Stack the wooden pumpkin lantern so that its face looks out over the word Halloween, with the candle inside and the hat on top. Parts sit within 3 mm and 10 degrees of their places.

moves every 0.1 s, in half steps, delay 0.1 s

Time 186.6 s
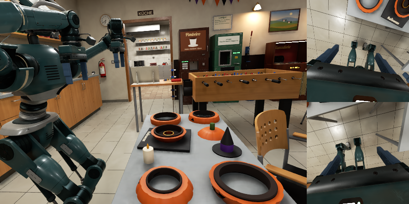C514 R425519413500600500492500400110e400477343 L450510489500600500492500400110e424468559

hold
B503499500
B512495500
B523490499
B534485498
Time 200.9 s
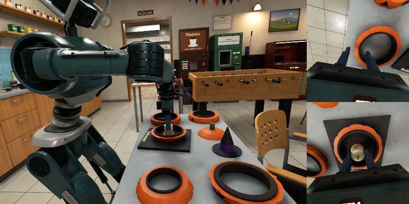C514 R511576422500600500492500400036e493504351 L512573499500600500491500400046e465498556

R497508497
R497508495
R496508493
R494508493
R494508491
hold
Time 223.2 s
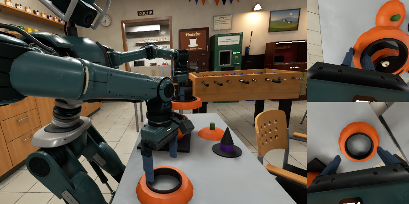C514 R500576350499600500442499418110e447501301 L528553457501600500489500401028e496488524

L440480428498514500500
L445480433498514500500
L459484448500510502500
L474490467500506502500
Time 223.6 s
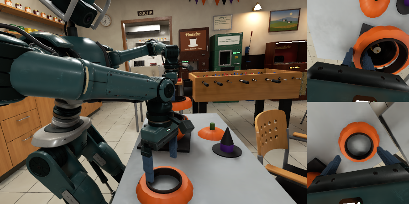C514 R500576350499600500442499418110e447501301 L515549442501600500479500402028e499484515

L486496483498504500500
hold
L500500500
hold
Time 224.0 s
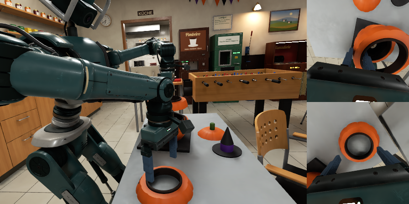C514 R500576350499600500442499418110e447501301 L512548439500600500476500403028e500484513

L500502500
L500514500
L502528500
L502542500500498500500
L502548500
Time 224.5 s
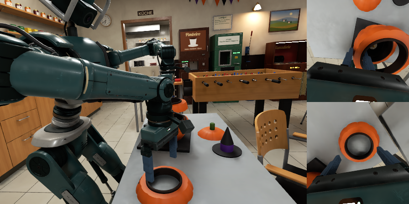C514 R500576350499600500442499418110e447501301 L513553439500600500477500403028e501487513

L500542500
L500530498
L500520498
L500516500
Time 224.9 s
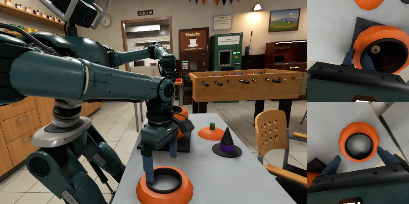C514 R500576350499600500442499418110e447501301 L513561439500600500477500403028e502491512

hold
hold
L500502500502500500518
hold
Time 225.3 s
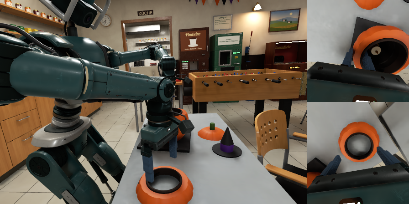C514 R500576350499600500442499418110e447501301 L513563439500600500477501403028e502491512

hold
hold
hold
hold
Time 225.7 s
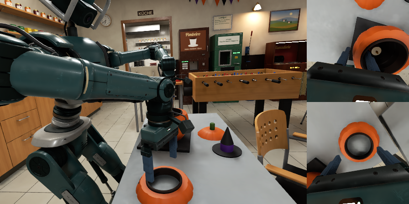C514 R500576350499600500442499418110e447501301 L513563439501600501477501403046e502491511

L500496500
L500480500
L502462500498500500497
L520452497498496500500
L545452498500490500500e498476492
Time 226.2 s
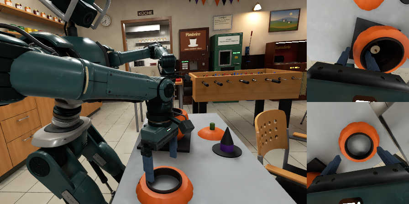C514 R500576350499600500442499418110e447501301 L513557439500600500478500403046e501488512

L570480494500482500500e505488478
L587510492500478500500
L595526493500478500500
L595528493500476500500
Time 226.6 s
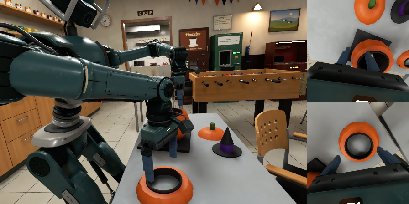C514 R500576350499600500442499418110e447501301 L532555437500600500493500400043e503489506

L595526493500476498500
L593524493500478498500
L589526494500478498500
L581528494500480498500
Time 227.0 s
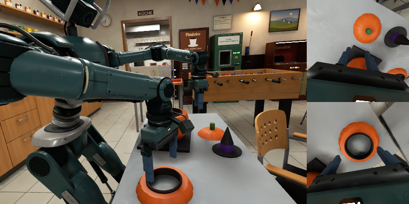C514 R500576350499600500442499418110e447501301 L550560435499600500509500400043e506495494

L556530495500488498500
R500504500 L526530498500494498500
R501520496 L510520500
R502536489 L502508500
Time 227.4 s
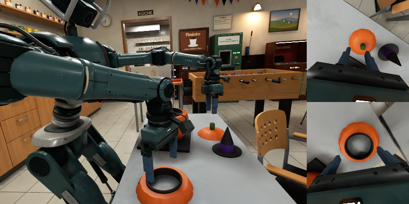C514 R500577350500600500442499418110e448502301 L560566434499600500517500402043e507500486

R502536491
R499528496
R500516498
hold
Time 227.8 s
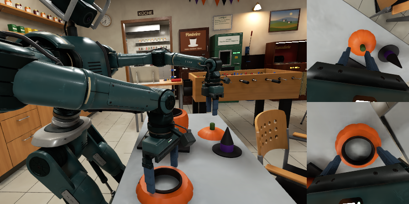C514 R500584349499600500442499418110e448504301 L560567434500600500517500402043e507500486

R500500500502500498500
R500500500502500498479
R500500500500500500500
hold
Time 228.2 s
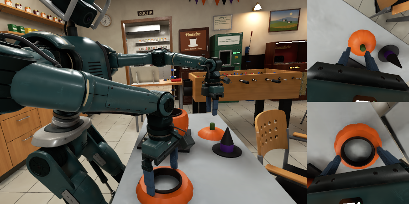C514 R500584349500600500442500418105e448504301 L560567434500600500517500402043e507500486

hold
R500496500
R500478500
R500456502
